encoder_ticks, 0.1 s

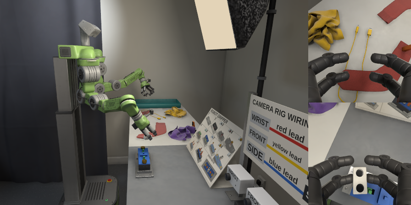R joints 53 -22 96 32 72 -116 63, 460 -478 133, 52 20 -83, 33 -94 -2, 16, tips 18 -16 131, 18 16 130, -18 17 131, -18 -17 131. L joints 36 -6 88 33 89 -137 70, 536 350 191, 37 -44 -82, -77 -64 0, 34, tips 18 25 131, 18 -25 130, -18 -25 130, -18 25 130. Torso joints 693. Base. Camera 334 -1549 604, 12 96 -25, 99 -12 2
2654,1800,3140,2413,2862,725,2761,16,18,-16,131,18,16,130,-18,17,131,-18,-17,131,2459,1980,3048,2418,3063,485,2840,34,18,25,131,18,-25,130,-18,-25,130,-18,25,130,693,0,0,2048

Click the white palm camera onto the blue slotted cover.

2705,1791,3134,2435,2809,791,2792,16,18,-16,131,18,16,131,-18,8,127,-18,-8,127,2459,1980,3048,2418,3062,485,2840,34,18,24,130,18,-24,131,-18,-25,131,-18,26,130,693,0,0,2048
